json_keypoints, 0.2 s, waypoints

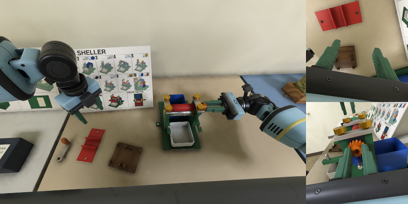R 480 -242 931, 0 100 0, 100 0 -1, 19. L 440 200 972, 0 1 -100, 81 -59 -1, 61. Base. Head -3 50. Camera 172 -4 1345, 64 -3 -77, -5 -100 0
{"right": {"points": [479.7, -362.3, 930.5, 460.4, -242.3, 930.8, 498.9, -242.3, 930.6]}, "left": {"points": [440.1, 198.8, 1091.8, 472.5, 175.8, 971.5, 406.9, 223.9, 972.1]}, "base": [0.0, 0.0, 0.000], "head": [-0.050, 0.880]}

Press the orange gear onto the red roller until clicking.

{"right": {"points": [479.7, -360.4, 931.3, 469.8, -240.4, 931.6, 489.8, -240.4, 931.5]}, "left": {"points": [440.1, 198.9, 1091.8, 472.5, 175.8, 971.5, 407.0, 224.0, 972.1]}}
